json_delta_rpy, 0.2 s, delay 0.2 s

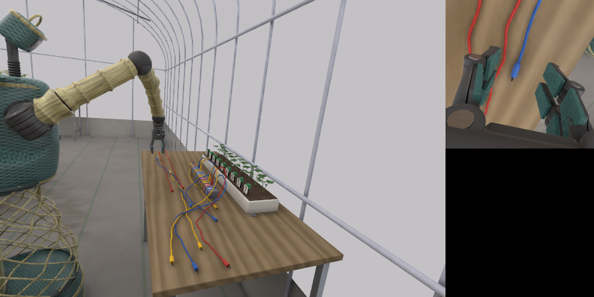R 760 -27 74, 0 0 -100, -93 36 0, 59. Base. Camera -38 -1442 498, 70 68 -23, 71 -69 10

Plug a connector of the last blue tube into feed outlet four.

{"arm": {"position": {"x": 0.9, "y": 0.3, "z": -17.2}, "rotation": {"roll": 0.0, "pitch": 0.0, "yaw": -1.3}, "grip": 0.17}}
